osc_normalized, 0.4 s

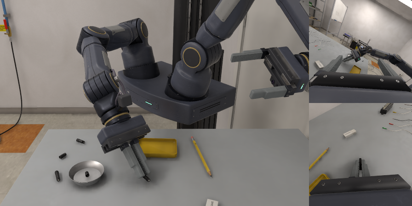R 478 427 27, 1 74 -67, 100 0 1, 7. L 241 503 226, 87 -50 -7, -43 -81 39, 110. Camera 793 861 447, -57 -71 -42, -78 63 0

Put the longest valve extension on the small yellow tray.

[-0.292, -0.217, 0.216, 0.000, 0.000, 0.000, 1.00, 0.000, 0.000, 0.000, 0.000, 0.000, 0.000, -1.00]
